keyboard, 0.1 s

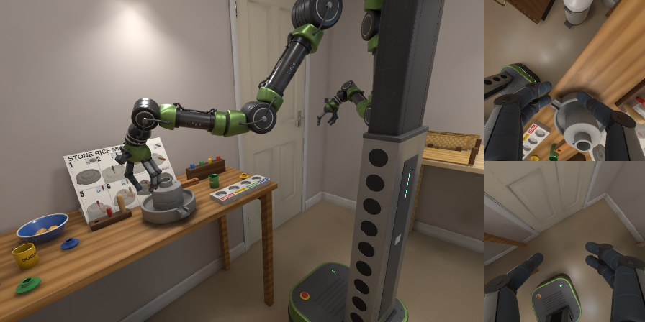R 500 262 1464, -15 87 48, 96 1 29, 64, tips 0 -41 145, 12 40 147, -12 40 146. L -327 297 696, 8 100 -3, -96 9 27, 38, tips 0 28 145, 12 -27 146, -12 -27 147. Base. Camera 511, -2 31 95, 100 6 0

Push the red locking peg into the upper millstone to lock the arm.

R> s1 L> s1 B -5 24 -2.0
